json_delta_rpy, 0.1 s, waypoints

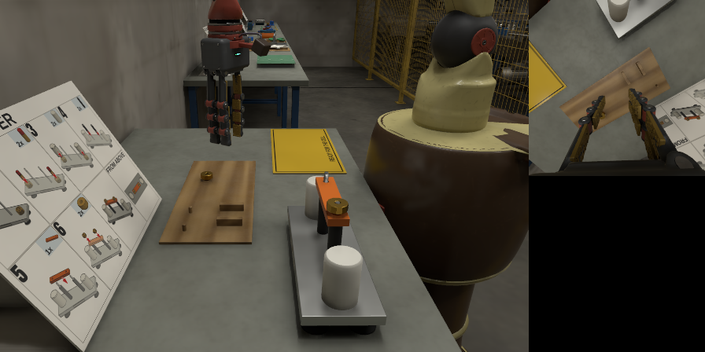R 540 -52 168, 0 1 -100, 77 64 0, 48. Camera 731 699 410, -30 -86 -41, -94 33 0

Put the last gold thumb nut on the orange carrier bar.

{"arm": {"position": {"x": 13.6, "y": -47.6, "z": -21.8}, "rotation": {"roll": -0.5, "pitch": -0.2, "yaw": 12.7}}}
